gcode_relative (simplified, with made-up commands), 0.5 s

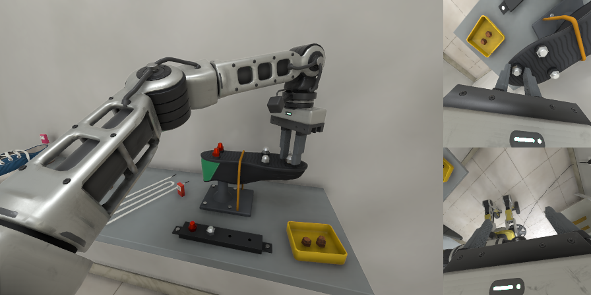R 302 -268 343, 0 0 -100, 0 -100 0, 110. L 548 167 173, 0 0 -100, 44 90 0, 27. Base. Head 36 21. Camera 115 55 356, 75 55 -36, 59 -81 0

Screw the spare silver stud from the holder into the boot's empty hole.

T2 G91 G1 X-0.3 Y0.4 Z0.1 A0.0 B0.1 C59.4 S27.1
